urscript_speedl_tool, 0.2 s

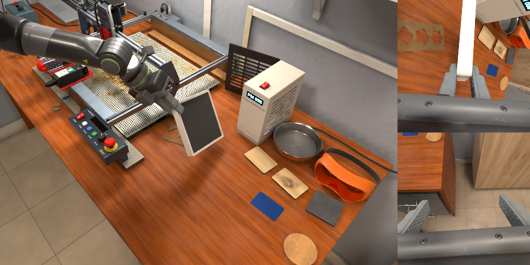R 36 474 -140, 54 68 50, 71 -5 -70, 110. L -52 527 576, 63 78 0, 72 -58 -38, 19. Camera 704, 1 73 68, 100 -2 0

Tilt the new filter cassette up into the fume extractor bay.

speedl(in_tool([0.000, 0.000, 0.000, 0.00, 0.00, 0.00]), a=5) # right
rq_move(0) # right
speedl(in_tool([0.163, 0.014, 0.054, 0.28, 0.27, 0.58]), a=5) # left
rq_move(255) # left
